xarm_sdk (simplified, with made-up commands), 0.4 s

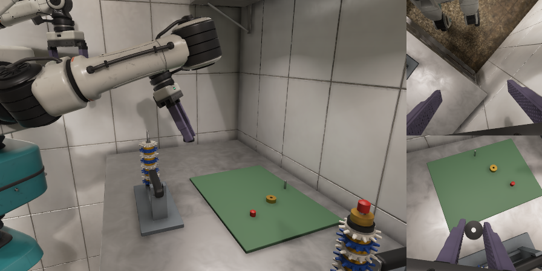R 444 -351 1041, 11 -41 -91, -97 -26 0, 34. L 427 107 1200, 0 0 -100, 0 100 0, 128. Base. Camera -247 -697 1272, 88 38 -29, 39 -92 -1
right.set_servo_cartesian([444.1, -350.7, 1040.9, -179.9, -25.1, -75.1])
right.set_gripper_position(226)
left.set_servo_cartesian([427.3, 106.8, 1200.1, 180.0, 0.0, -179.9])
left.set_gripper_position(850)
base.move(0.0, 0.0, 0.0)

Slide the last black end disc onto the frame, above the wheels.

right.set_servo_cartesian([410.0, -275.5, 1082.0, -180.1, -24.9, -75.2])
right.set_gripper_position(200)
left.set_servo_cartesian([427.3, 106.9, 1200.0, 180.0, 0.0, -179.9])
